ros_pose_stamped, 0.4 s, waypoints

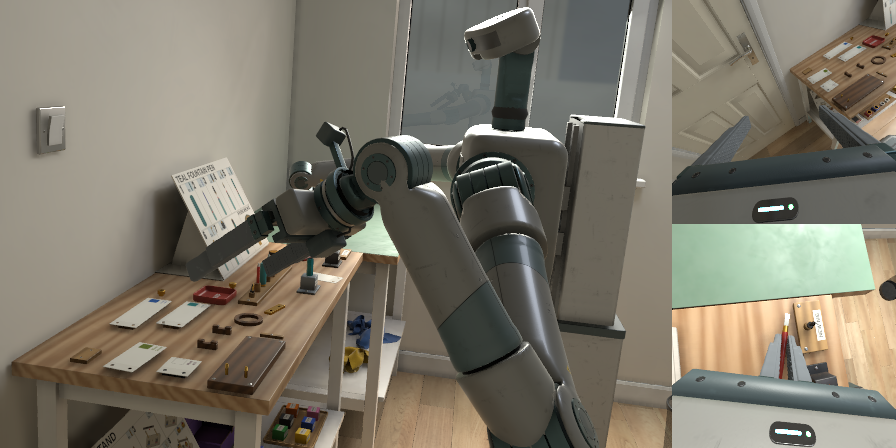R 534 -702 800, -18 -39 -90, -96 28 7, 11. L 391 520 1088, 76 -26 -60, -43 -89 -15, 128. Base. Camera 113 1365 1349, 18 -96 -22, -98 -19 7
right_pose: {position: {x: 0.5342, y: -0.7021, z: 0.8000}, orientation: {x: 0.592, y: -0.775, z: 0.104, w: 0.196}}
right_gripper: {position: 0.0114}
left_pose: {position: {x: 0.3914, y: 0.5204, z: 1.0880}, orientation: {x: 0.863, y: -0.231, z: 0.449, w: 0.031}}
left_gripper: {position: 0.1280}
base: {forward: 0.0000, left: 0.0000, turn_left: 0.000}

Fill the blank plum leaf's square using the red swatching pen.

right_pose: {position: {x: 0.5351, y: -0.6996, z: 0.8335}, orientation: {x: 0.593, y: -0.786, z: 0.079, w: 0.158}}
right_gripper: {position: 0.0000}
left_pose: {position: {x: 0.3914, y: 0.5204, z: 1.0881}, orientation: {x: 0.862, y: -0.231, z: 0.449, w: 0.031}}
base: {forward: -0.0001, left: 0.0002, turn_left: 0.000}
